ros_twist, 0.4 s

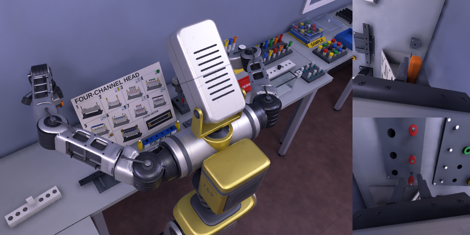R 497 -210 78, 0 0 -100, -96 -29 0, 27. L 574 349 230, 0 0 -100, 100 3 0, 15. Base. Camera -383 428 1216, 54 -37 -76, -53 -84 3

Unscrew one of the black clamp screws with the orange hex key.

right_twist: {linear: {x: -0.001, y: 0.000, z: 0.035}, angular: {x: 0.00, y: 0.00, z: 0.00}}
right_gripper: {position: 0.027}
left_twist: {linear: {x: -0.220, y: -0.037, z: 0.013}, angular: {x: 0.00, y: 0.00, z: 0.00}}
left_gripper: {position: 0.000}
cmd_vel: {linear: {x: 0.000, y: 0.000}, angular: {z: 0.000}}
